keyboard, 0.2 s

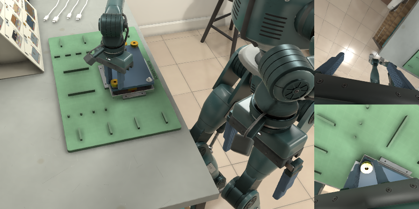R -105 776 892, 0 100 0, -84 0 54, 34. L 184 523 389, 0 100 0, -58 0 81, 110. Base. Camera 842, 2 70 72, 100 -3 0

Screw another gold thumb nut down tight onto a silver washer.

-
